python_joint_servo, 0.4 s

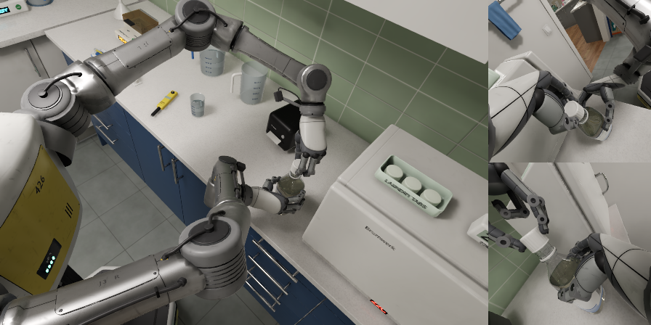R joints 97 -2 -103 76 -160 78 16, 666 253 122, 64 68 -34, 73 -68 0, 68, tips 12 8 134, 25 92 136, 6 92 135, -11 90 131. L joints 91 67 -102 74 -31 60 101, 672 257 228, 0 -1 -100, -13 99 -1, 29, tips 15 -26 134, 26 -71 136, 7 -71 135, -11 -47 60. Torso joints 805. Camera 452 -255 874, 8 62 -78, 100 -1 9
right.servo_j([1.692, -0.028, -1.797, 1.324, -2.784, 1.363, 0.279])
right.gripper.move(0.068)
right.move_thumb(0.012, 0.008, 0.134)
right.move_index(0.025, 0.092, 0.136)
right.move_middle(0.006, 0.092, 0.135)
right.move_ring(-0.011, 0.090, 0.131)
left.servo_j([1.587, 1.172, -1.780, 1.288, -0.548, 1.045, 1.763])
left.gripper.move(0.029)
left.move_thumb(0.015, -0.026, 0.134)
left.move_index(0.026, -0.071, 0.136)
left.move_middle(0.007, -0.071, 0.135)
left.move_ring(-0.011, -0.047, 0.060)
torso.move(0.805)

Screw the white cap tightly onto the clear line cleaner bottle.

right.servo_j([1.692, -0.027, -1.796, 1.327, -2.783, 1.363, 0.280])
right.gripper.move(0.052)
right.move_thumb(0.013, 0.046, 0.127)
right.move_index(0.024, 0.070, 0.133)
right.move_middle(0.006, 0.079, 0.133)
right.move_ring(-0.011, 0.084, 0.130)
left.servo_j([1.563, 1.167, -1.778, 1.294, -0.551, 1.024, 1.751])
left.gripper.move(0.013)
left.move_thumb(0.018, -0.062, 0.121)
left.move_index(0.023, -0.050, 0.129)
left.move_middle(0.006, -0.055, 0.129)
left.move_ring(-0.011, -0.046, 0.060)
